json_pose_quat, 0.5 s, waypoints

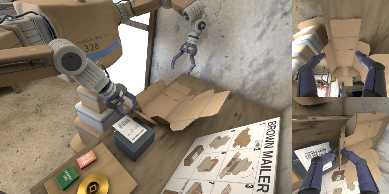R 407 -186 952, 30 46 -83, 20 82 53, 1, tips 0 -10 146, 0 7 146. L 483 208 975, -7 -34 -94, 98 -20 0, 80, tips 0 48 146, 0 -48 146. Base. Camera 617 -513 1357, -32 69 -65, 88 47 7
{"right": {"position": [0.407, -0.186, 0.952], "rotation": [0.123, 0.137, 0.947, 0.263], "gripper": 0.001, "thumb": [0.000, -0.010, 0.146], "index": [0.000, 0.007, 0.146]}, "left": {"position": [0.483, 0.208, 0.975], "rotation": [0.108, 0.763, 0.622, -0.137], "gripper": 0.080, "thumb": [0.000, 0.048, 0.146], "index": [0.000, -0.048, 0.146]}, "base": [0.000, 0.000, 0.000]}

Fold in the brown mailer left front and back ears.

{"right": {"position": [0.407, -0.185, 0.952], "gripper": 0.045, "thumb": [0.000, -0.031, 0.145], "index": [0.000, 0.030, 0.146]}, "left": {"gripper": 0.079}, "base": [0.000, 0.000, -0.001]}
